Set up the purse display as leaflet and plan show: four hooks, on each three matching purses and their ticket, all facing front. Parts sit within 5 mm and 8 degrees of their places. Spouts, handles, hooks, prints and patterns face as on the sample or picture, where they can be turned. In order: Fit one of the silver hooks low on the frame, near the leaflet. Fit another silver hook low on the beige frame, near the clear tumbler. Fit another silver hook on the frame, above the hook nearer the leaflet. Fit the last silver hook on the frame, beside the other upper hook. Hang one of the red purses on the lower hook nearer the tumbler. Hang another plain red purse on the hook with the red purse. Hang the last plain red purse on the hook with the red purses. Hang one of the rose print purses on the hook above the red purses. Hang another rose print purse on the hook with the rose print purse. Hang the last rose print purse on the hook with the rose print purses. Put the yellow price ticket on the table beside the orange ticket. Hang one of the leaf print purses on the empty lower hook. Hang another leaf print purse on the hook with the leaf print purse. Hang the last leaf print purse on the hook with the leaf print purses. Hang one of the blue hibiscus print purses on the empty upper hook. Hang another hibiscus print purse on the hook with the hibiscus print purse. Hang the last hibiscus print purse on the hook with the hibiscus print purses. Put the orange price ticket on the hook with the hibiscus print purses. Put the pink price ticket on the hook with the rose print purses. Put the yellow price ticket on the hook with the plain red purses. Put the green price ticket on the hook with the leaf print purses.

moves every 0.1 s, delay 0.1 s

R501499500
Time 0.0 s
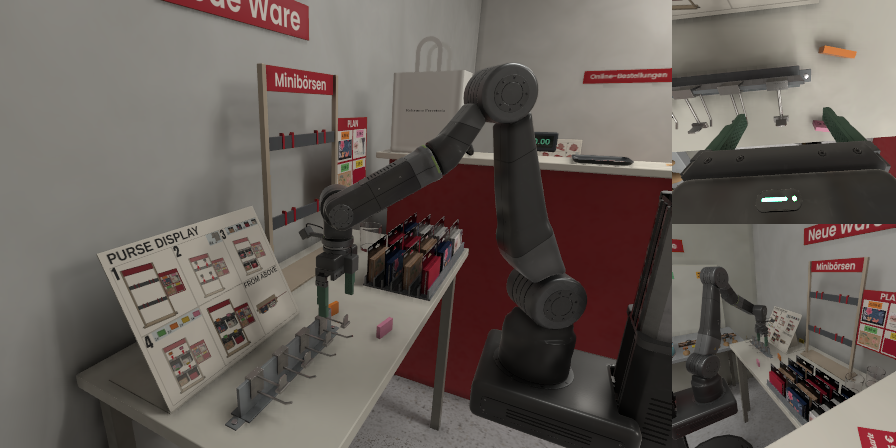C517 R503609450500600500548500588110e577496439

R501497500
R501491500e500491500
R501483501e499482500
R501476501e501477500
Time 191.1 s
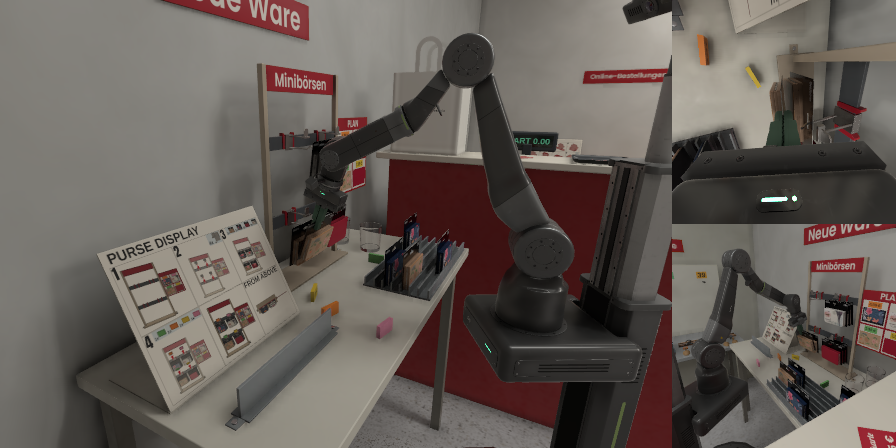C517 R487585519470594516418466545001e571479472

R500500500
R498500501
R495500502
R492501503
R491501505501499500500
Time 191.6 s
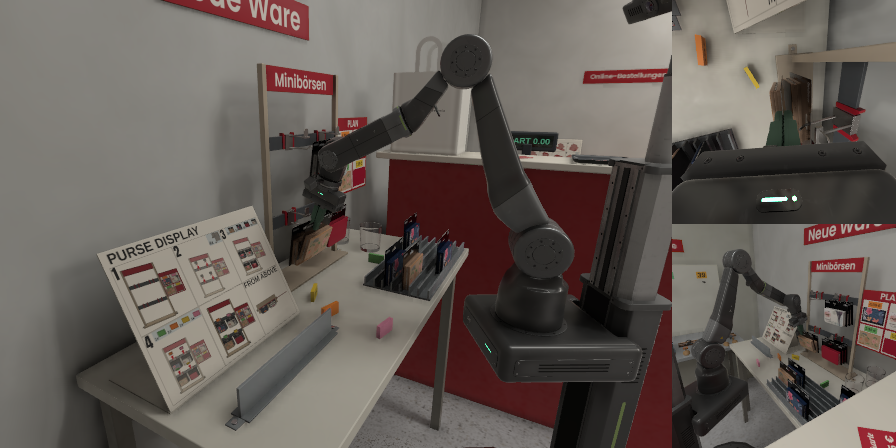C517 R485586519470594516418466545001e569480472

R491501505
R492501505
R492503504
R492504504
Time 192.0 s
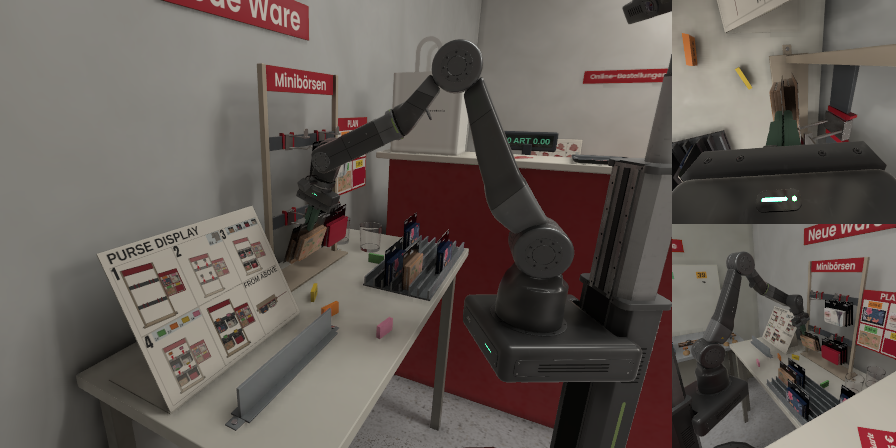C517 R480587522471594516417466544001e565482474

R493505504
R493504504
R493502504
R495501503
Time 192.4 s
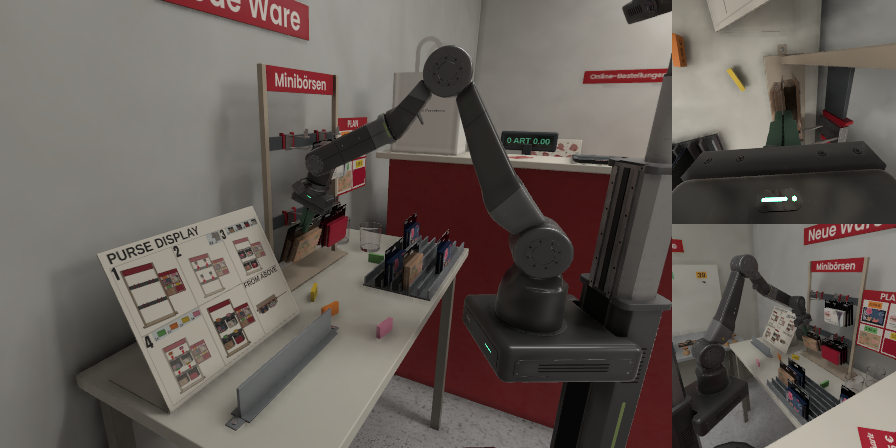C517 R476589524470594516417466544001e561484475

R497500502500500501500
hold
hold
R501499499
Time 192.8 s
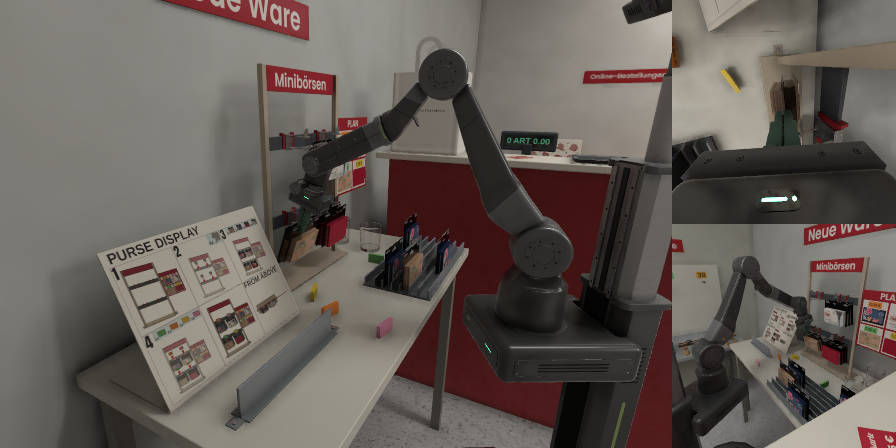C517 R475590525470594516417466545001e561485476

hold
hold
hold
R501499499500500500513
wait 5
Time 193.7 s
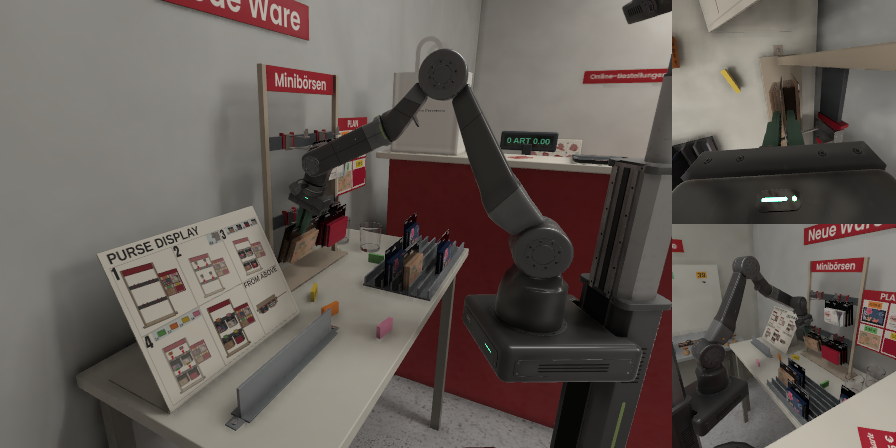C517 R475590525470594516417466545014e560485476

hold
hold
hold
R501496497
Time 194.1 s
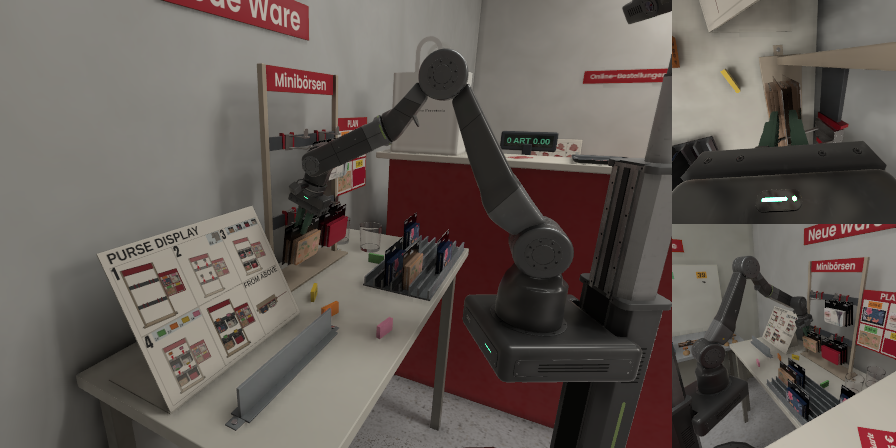C517 R475590525470594516417466545014e560485476

R502492495
R503486491
R504482488
R509482486
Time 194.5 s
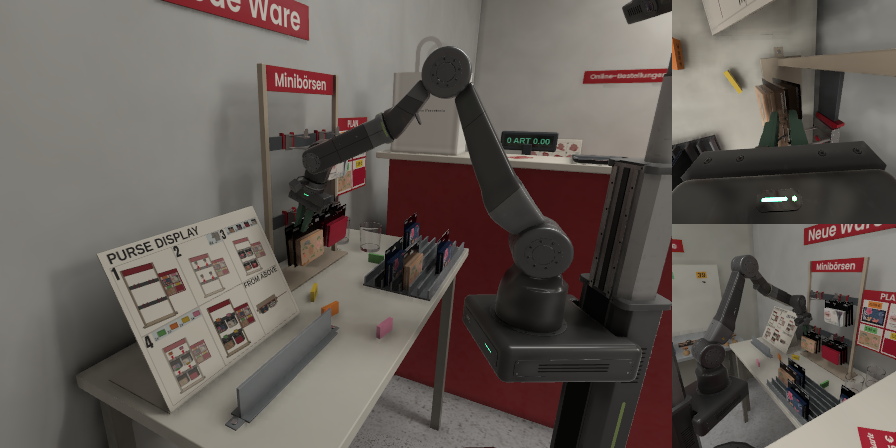C517 R475585522470594516417466545014e564483474

R517486487500500499516
R529494491499500498500
R539501496498500497500
R546506500497500495500
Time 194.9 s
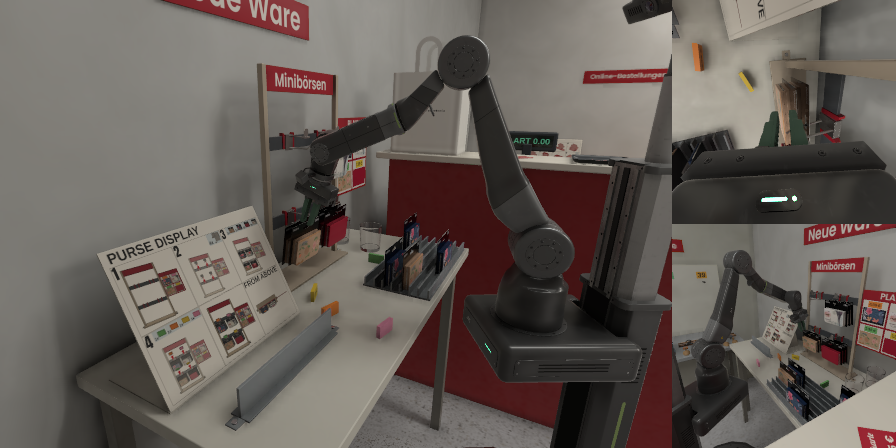C517 R485581518472595515417468545020e573478471

R550508502497500494500
R551509503497500494500
R551509503497500494500
R551509503497500494500
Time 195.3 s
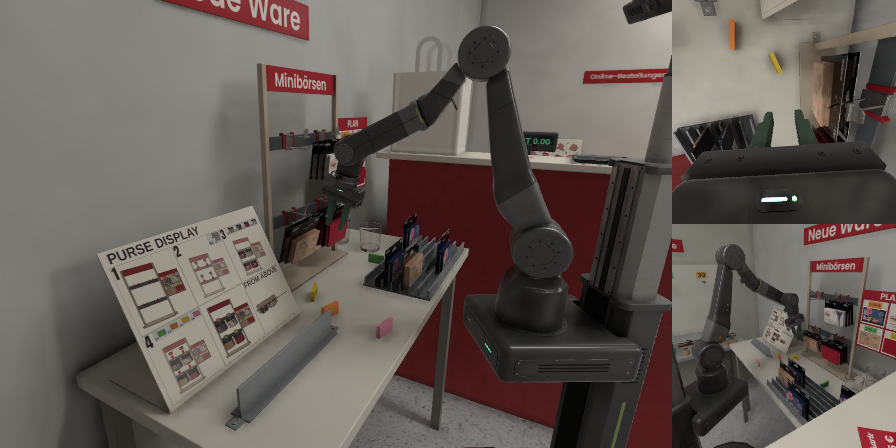C517 R506585519479597511414477546030e582474471

R551509503497500494500
R551510503497500494500
R550510503497501494500
R550509503497501494500
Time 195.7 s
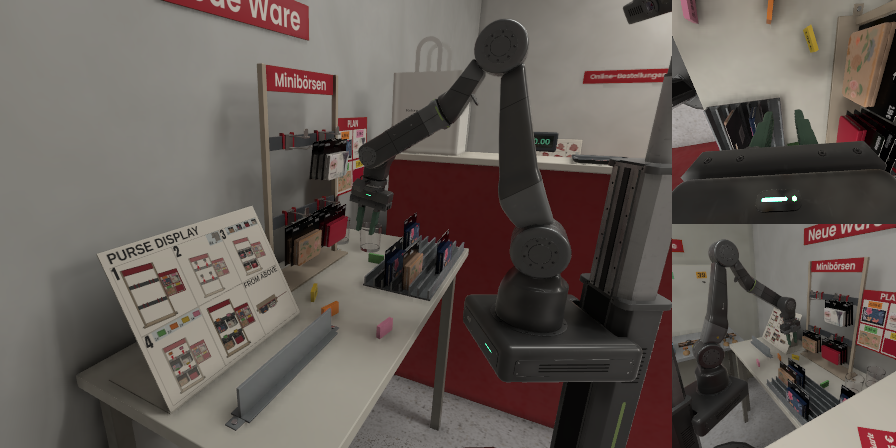C517 R528590520488599506413486547030e591472471

R550509503497500493500
R549509503497500494500
R545508503498500494500
R533505502499500495500
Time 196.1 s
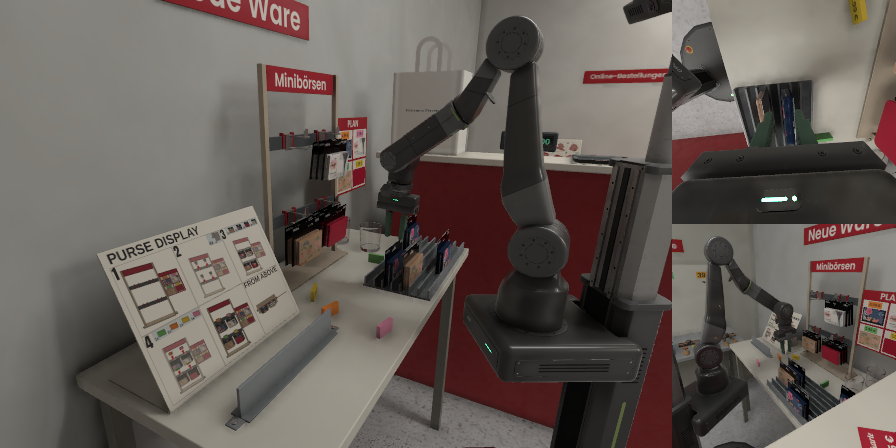C517 R550594522496600501412496548030e597470471

R521503501499500497500
R510502500
hold
hold
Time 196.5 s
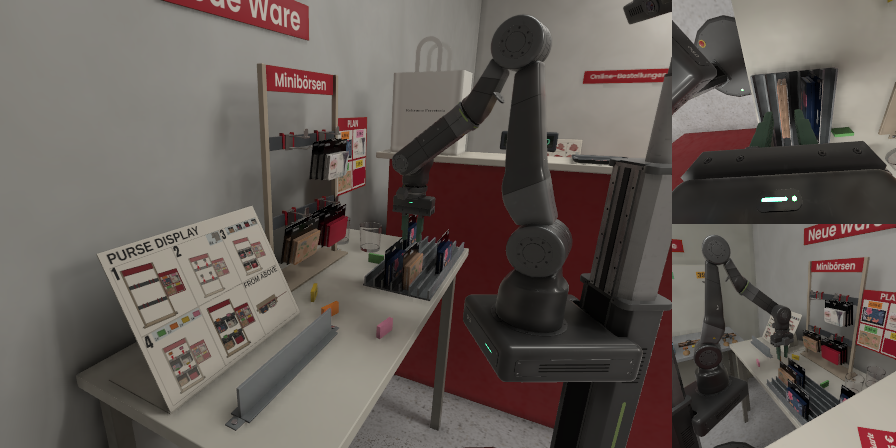C517 R558595522500600500412500548030e598470472

hold
hold
hold
R499500500
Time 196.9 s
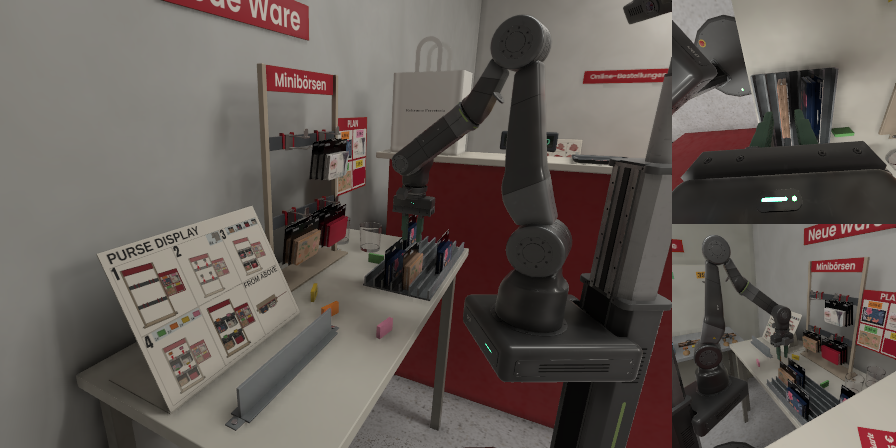C517 R557595522500600500412500548030e598470472

hold
hold
hold
hold
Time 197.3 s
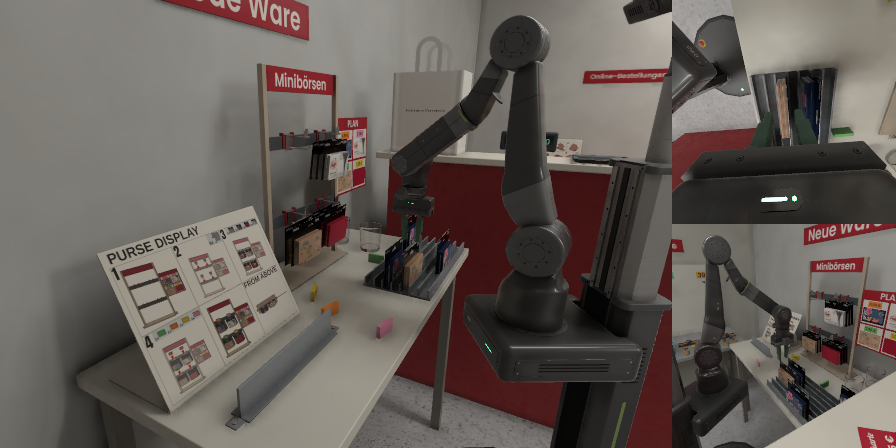C517 R557595522500600500412500548030e597470472

hold
hold
hold
hold
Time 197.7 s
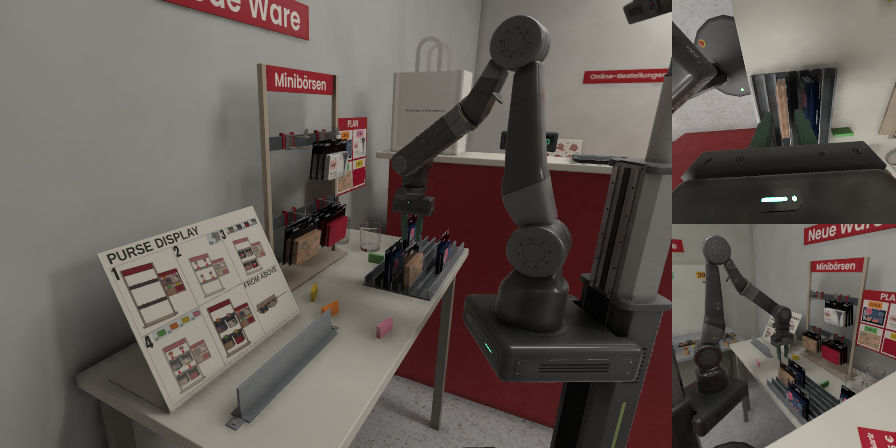C517 R557595522500600500412500548030e597470472

hold
hold
hold
hold
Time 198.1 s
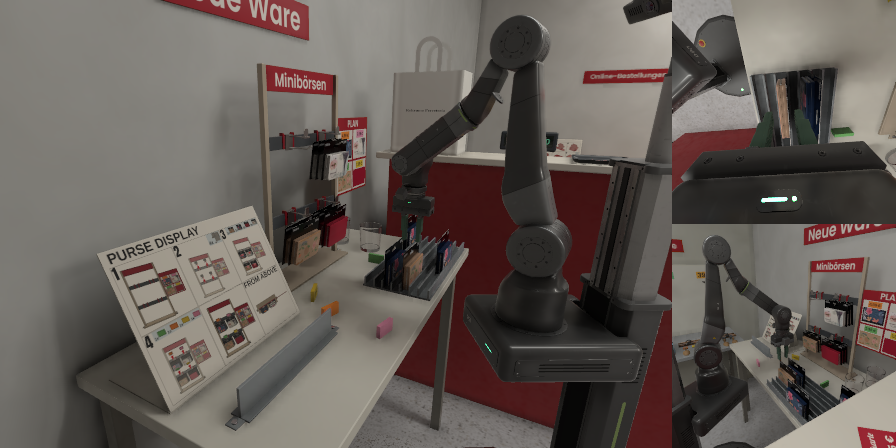C517 R557595522500600500412500548030e597470472

hold
hold
hold
hold
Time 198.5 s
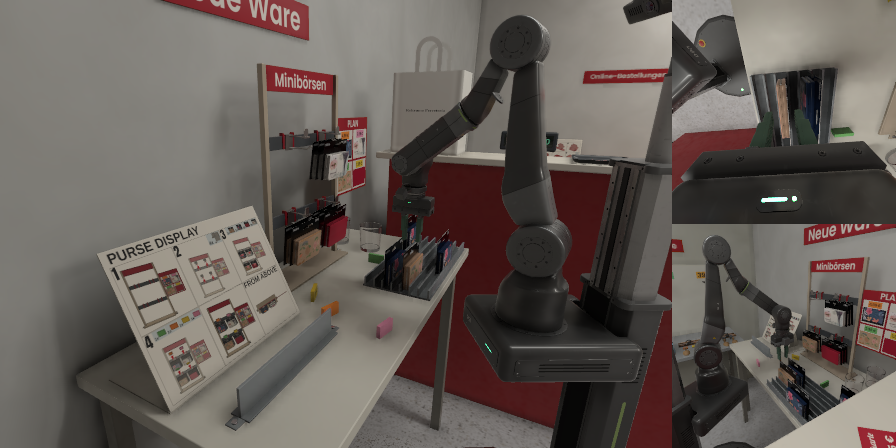C517 R557595522500600500412500548030e597470472

R499504500500500500488
R499509502
R498516504
R498521504
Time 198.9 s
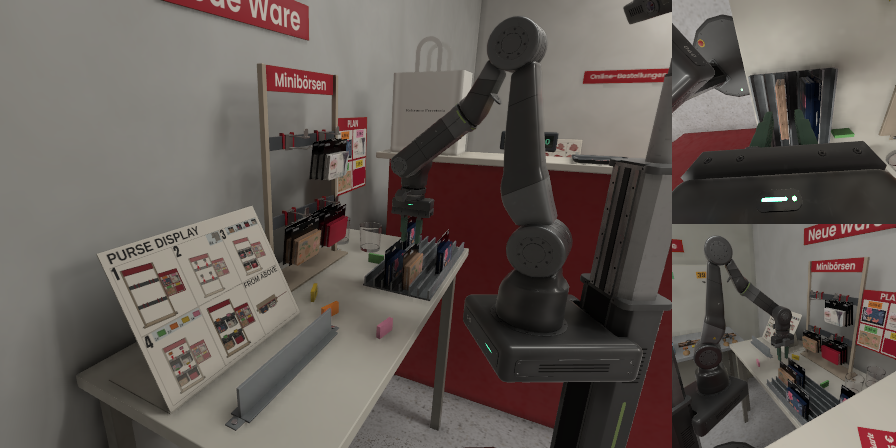C517 R557598523500600500412500548030e594471475

R499522502
R500520500
R501515499
R500509500
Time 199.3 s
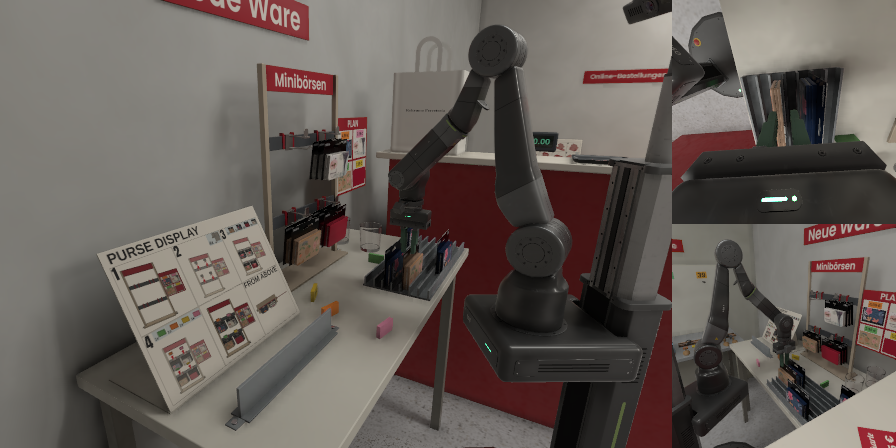C517 R556607524500600500412500548018e587474480

R500504500
hold
hold
R501500499500500500482
hold
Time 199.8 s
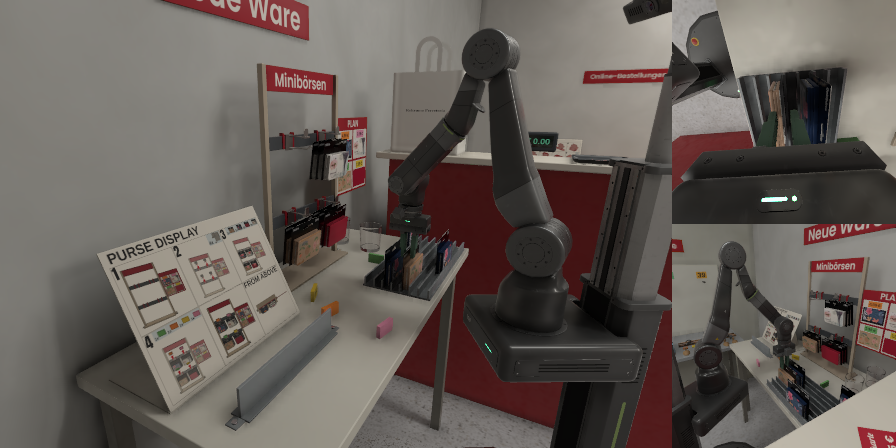C517 R556609524500600500412500548018e586474481

hold
hold
hold
hold
hold
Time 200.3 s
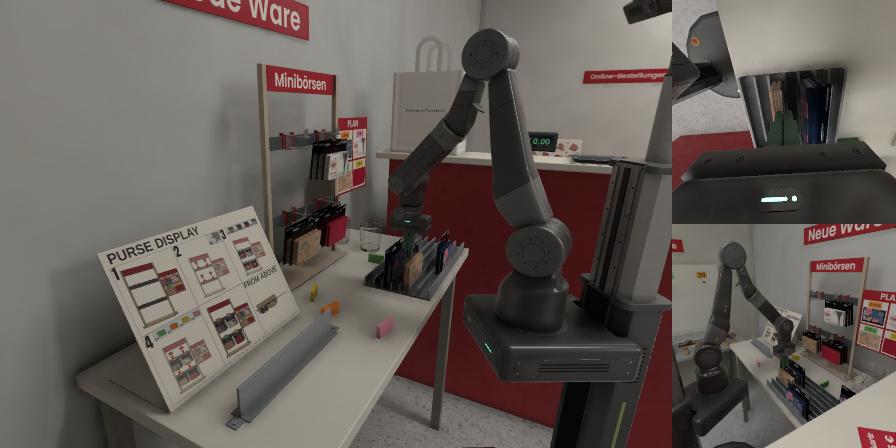C517 R556609524500600500412500548001e586475481

R500499499
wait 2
R501495499
R501490499
R500483499
R499476499
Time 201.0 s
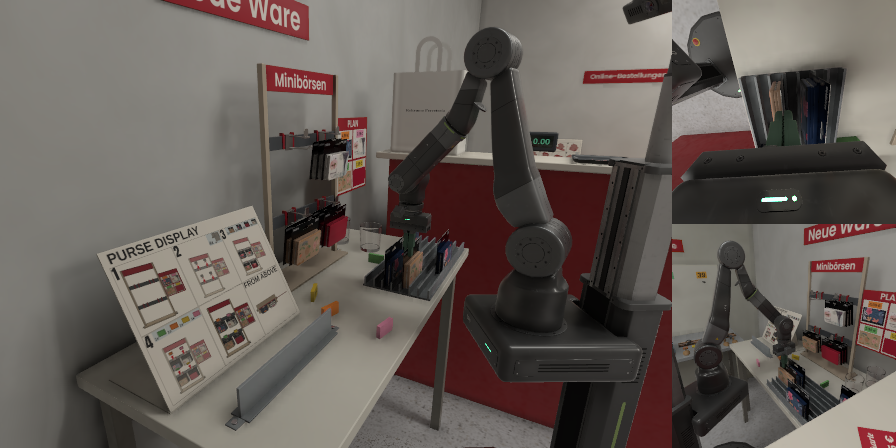C517 R556606524500600500412500548001e589473478

R495469497501500501500
R491464494501500502500
R485458491502500504500
R481455489503500505500
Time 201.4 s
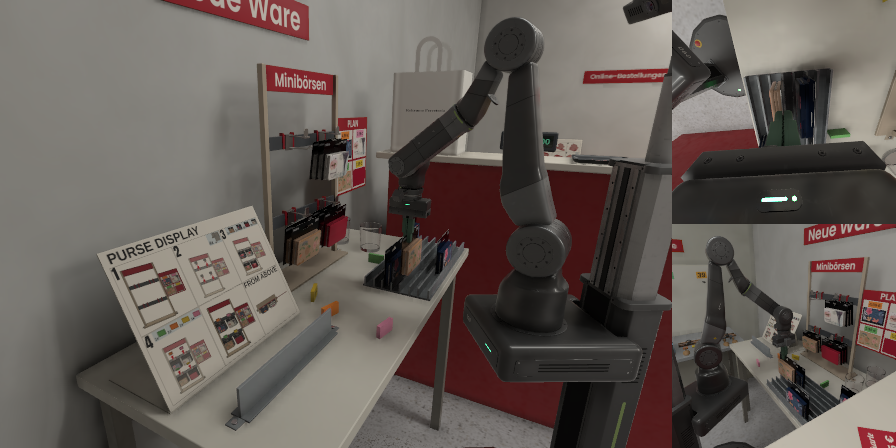C517 R553592523498600501412497548001e600469469

R478456488503500505500
R476462490502500505500
R468476493502500505500
R460491496503500505500
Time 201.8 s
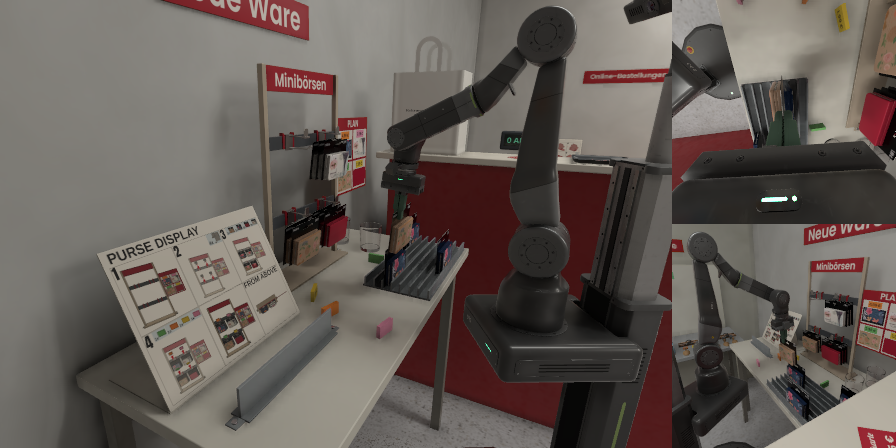C517 R543574519490599506413488548001e607468463

R453504498503500505500
R449510500503500506500
R448513500503500506500
R449513500503500506500
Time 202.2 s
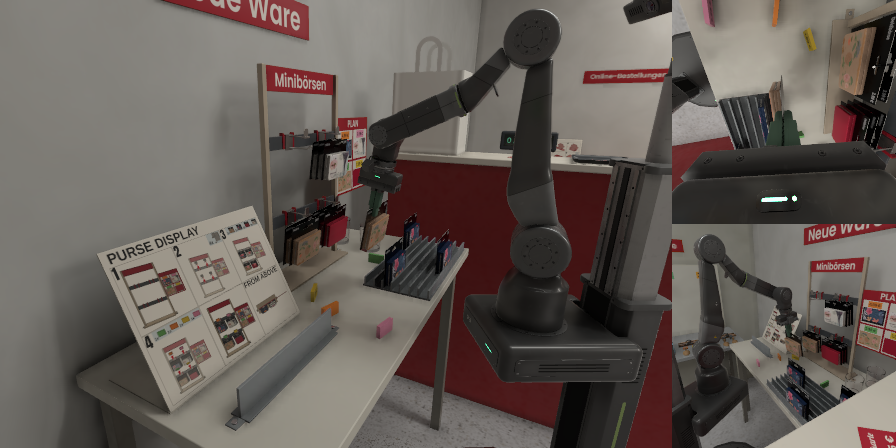C517 R522576518483598510414480547001e594470467

R449512500503500506500
R449512500503500506500
R451512500503500506500
R455511500502500505500
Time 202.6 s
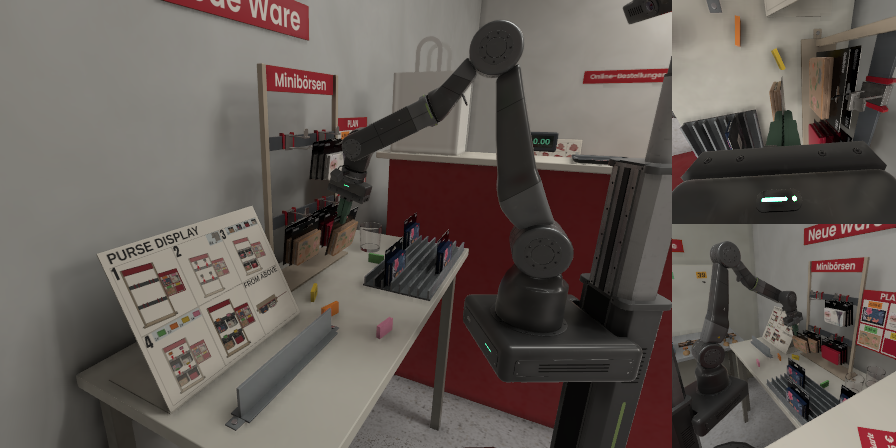C517 R499582518475596514416471546001e578475470

R466508500502499504500
R479505500
R492501500501500502500
R499499500
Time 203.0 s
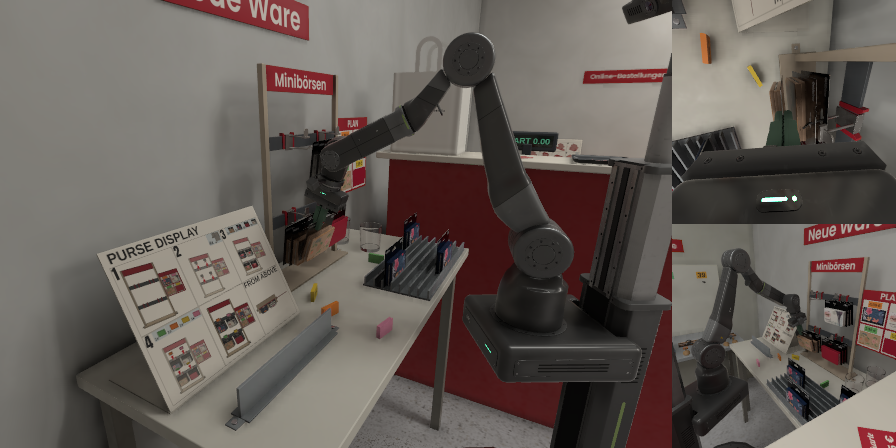C517 R486585518471594516417467545001e571479471

hold
hold
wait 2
R502499499
R503499499
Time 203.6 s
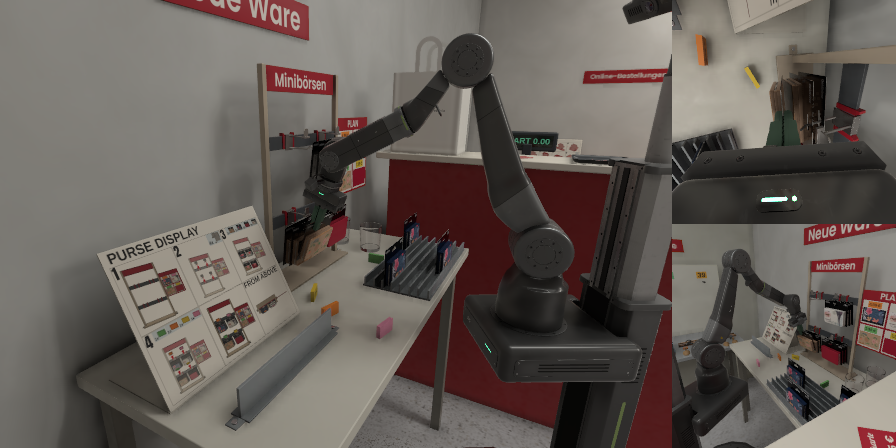C517 R486585518470594517417466545001e571479471

hold
hold
hold
R500499501
R498499502
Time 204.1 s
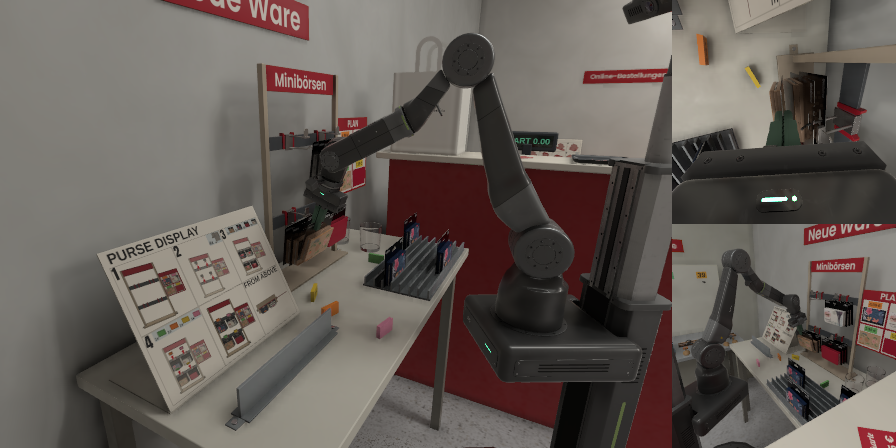C517 R486585519470594517417466545001e571479471

R495500503
R493501504
R491501504
R491501504
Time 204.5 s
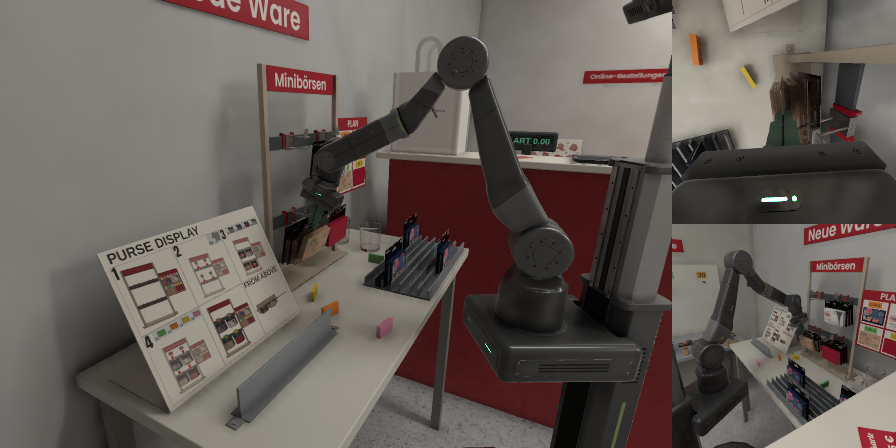C517 R483586520470594516417466545001e568480473

R491501505
R492503505
R492504504
R493504504
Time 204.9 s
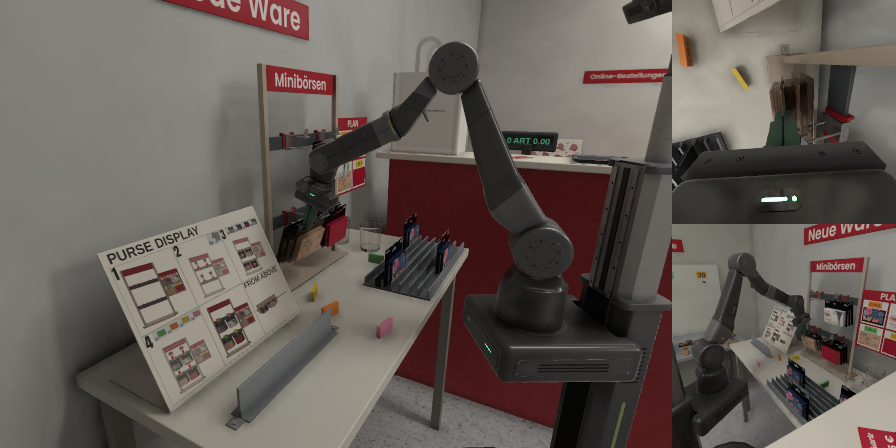C517 R479588523470594516417466545001e564483474

R493503504
R493502504
R495502503
R497501502
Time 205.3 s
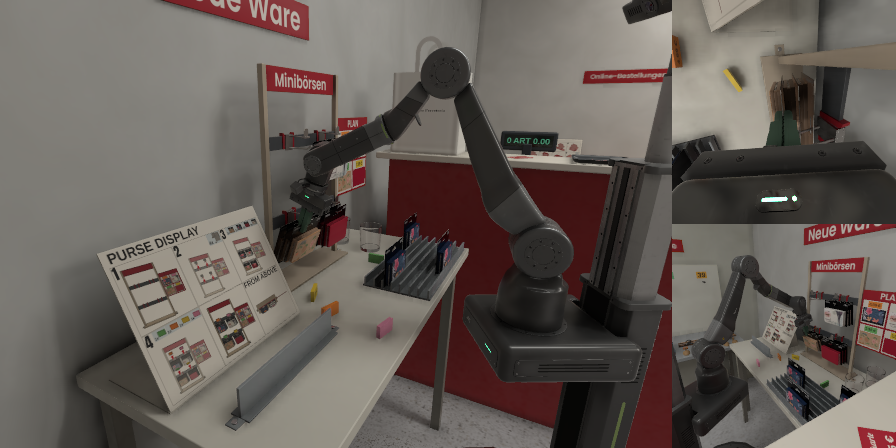C517 R475589525470594516417466545001e561485476

hold
hold
hold
R501499499500500500513
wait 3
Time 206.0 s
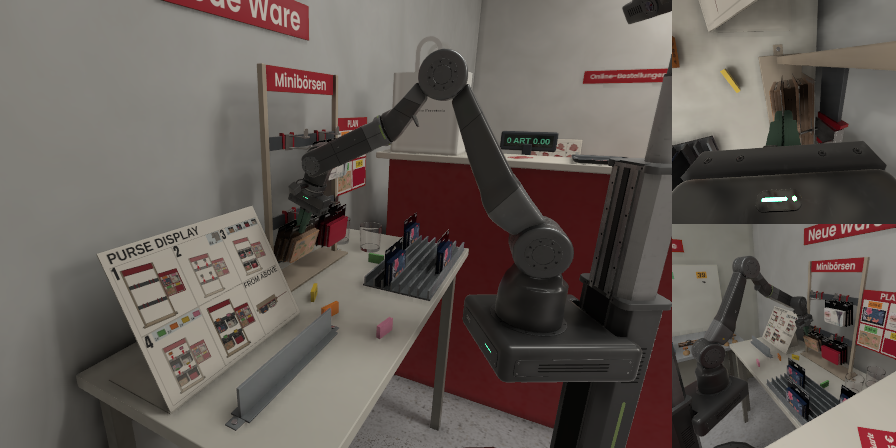C517 R475590525470594516417466545001e560485476

hold
hold
hold
hold
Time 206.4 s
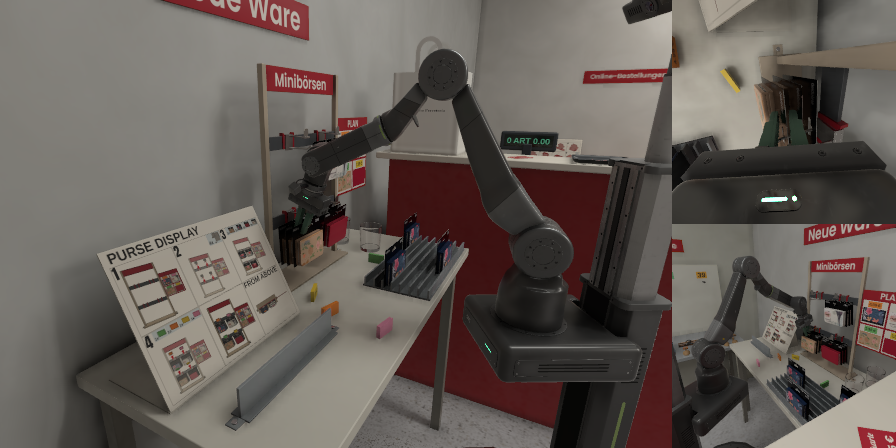C517 R475590525470594516417466545014e560485476

R501495497
R502491494
R503485490
R505481488
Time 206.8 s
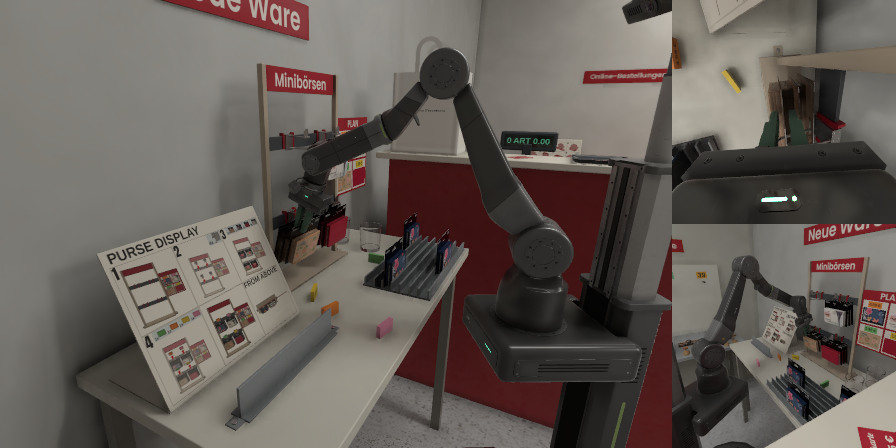C517 R475587523470594516417466545014e563483474

R511482488
R520485491500500499516
R531491502499500498500
R540496514498500498500
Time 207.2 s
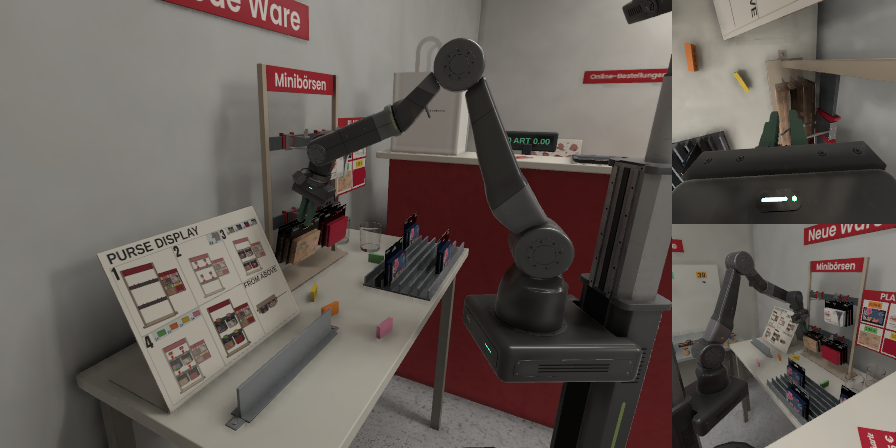C517 R481580519471594516417467545014e571479472

R545499523498500497500
R546499527498500496500
R546500528498500496500
R546500528498500496500
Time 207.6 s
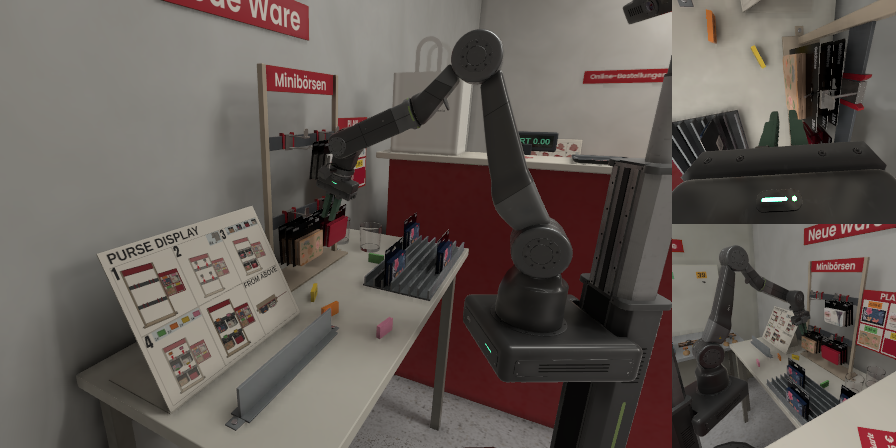C517 R500580530475596513416472546014e580475475

R545501530498500496500
R542503532499500496500
R538506536499500496500
R535507538498500496500
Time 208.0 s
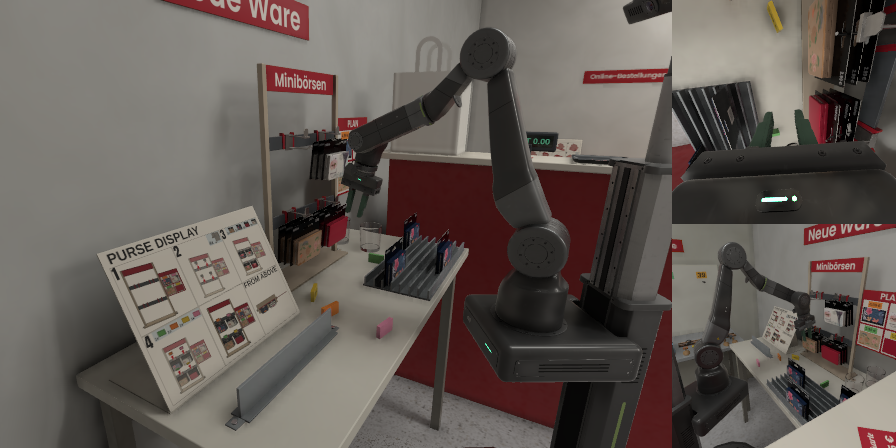C517 R519581543480598511414478546030e585475481

R534508540498500496500
R534508541499500496500
R534509540499501496500
R533508540499501496500
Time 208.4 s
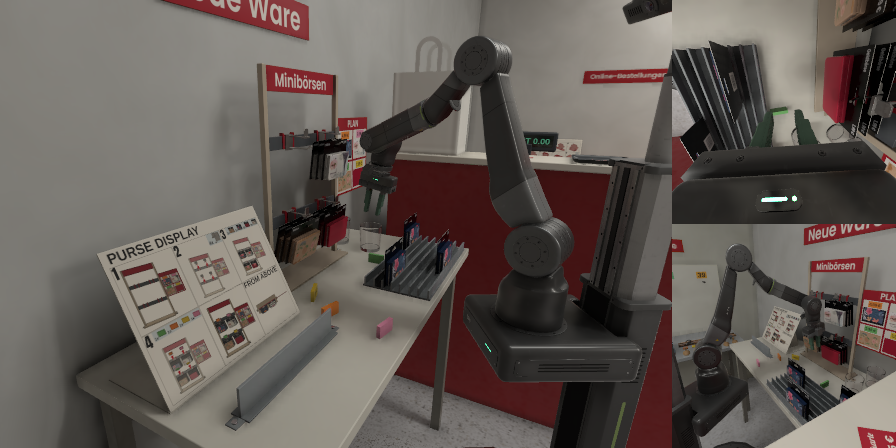C517 R534585562486599507413484547030e585478492

R533508540498500496500
R533508540498500497500
R533508540499500497500
R534508540499500496500
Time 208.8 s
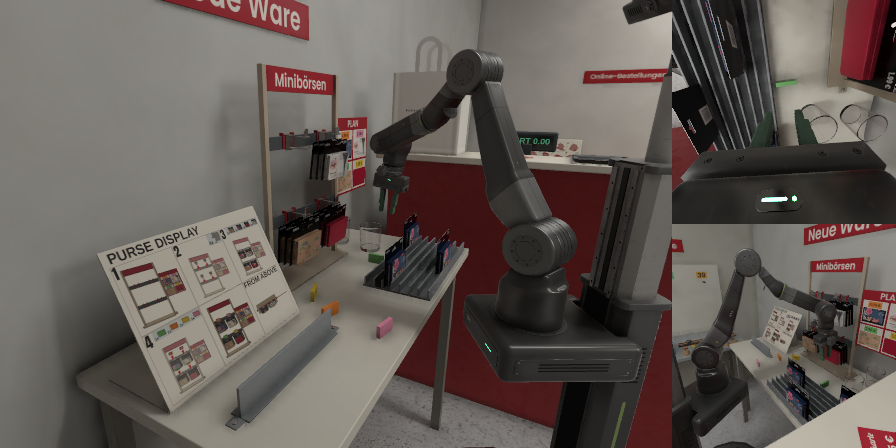C517 R549589580491599504413490548030e585484505

R534508540499500496500
R533508540499500496500
R532508538499500496500
R529508535499500497500
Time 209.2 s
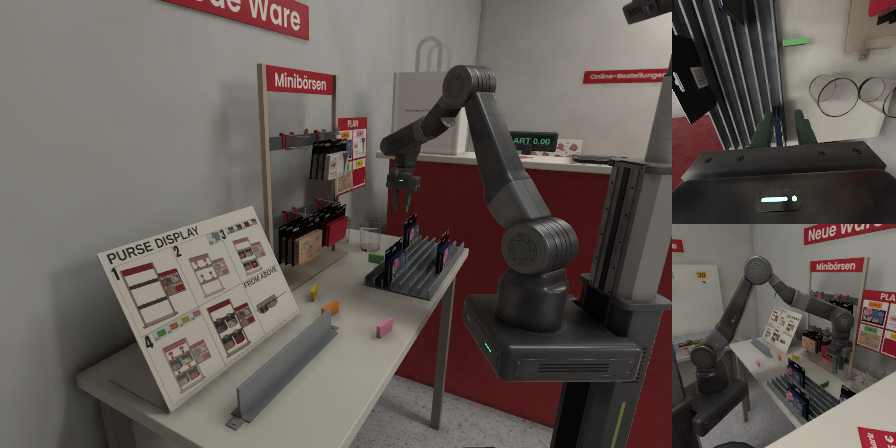C517 R563593598497600502412496548030e587492519

R522505526499500498500
R515503516499500498500
R507501507
hold
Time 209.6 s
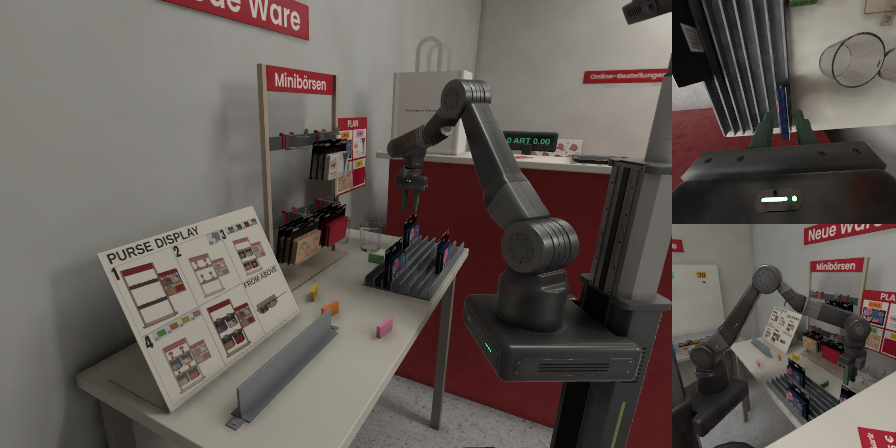C517 R572595608500600499412500548030e588497526

hold
hold
R500499499
R499499499
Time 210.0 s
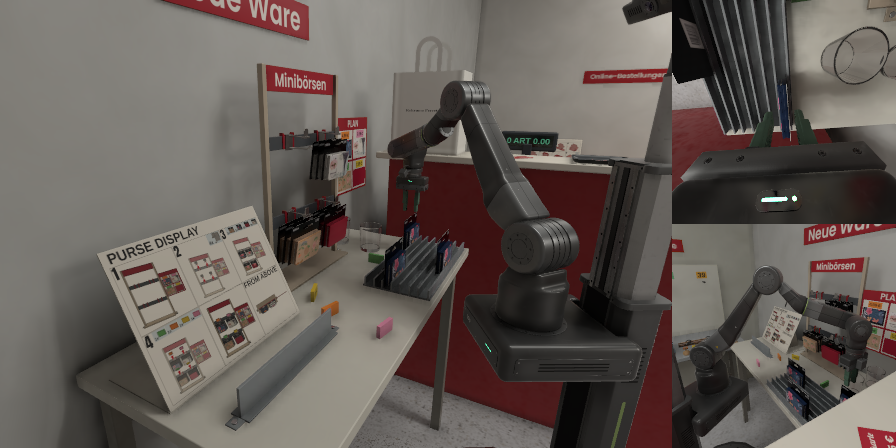C517 R572595608500600500412500548030e588497526

R499499498
R499499498
hold
hold
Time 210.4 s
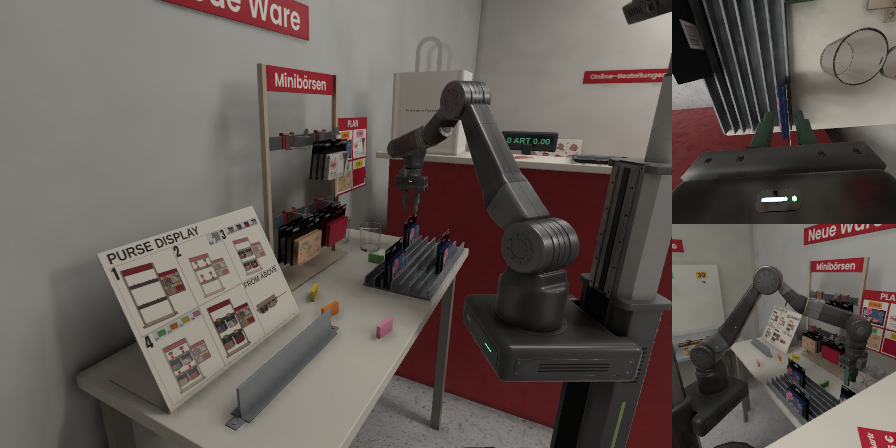C517 R572595608500600500412500548030e588496526

hold
R500500499500500500488
R500503501
R500508503
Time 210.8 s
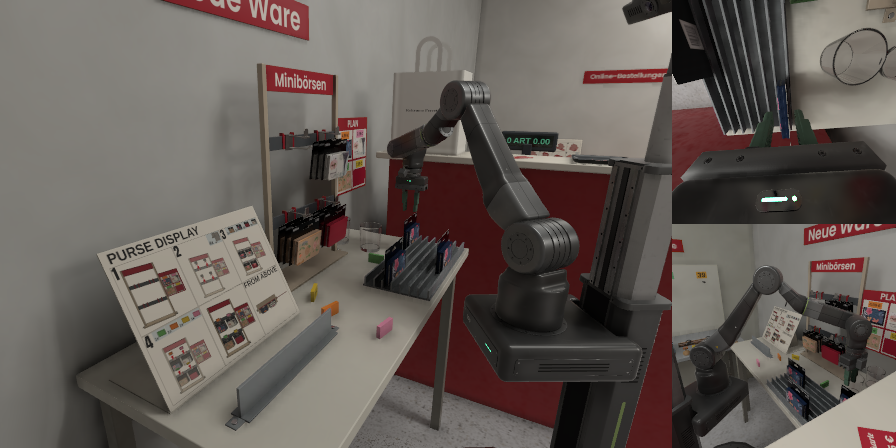C517 R571595608500600500412500548030e588497526

R499515504
R498521504
R499523502
R500520501501500500500
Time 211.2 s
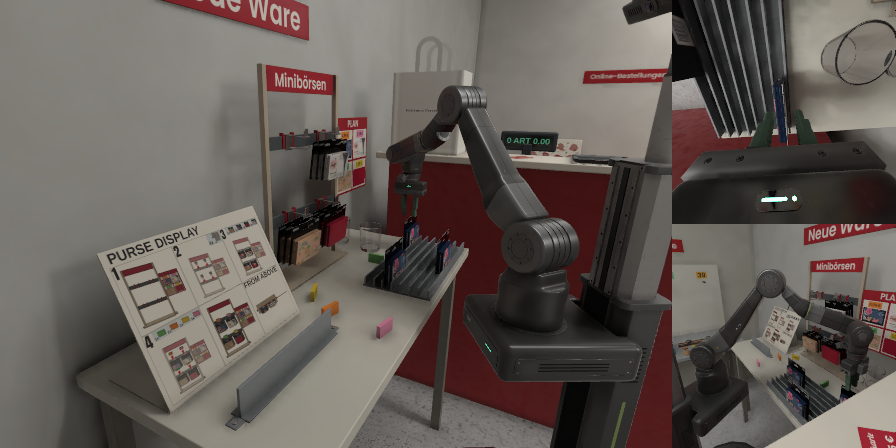C517 R571603610500600499412500548030e586501530

R501514499
R500508499
R500503499
R500501499
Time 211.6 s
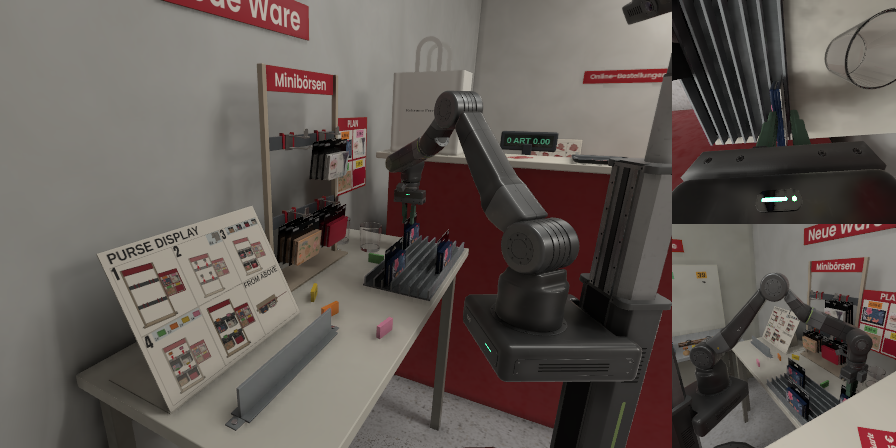C517 R571609610500600500412500548018e586503531

hold
R500500499500500500482
hold
hold
hold
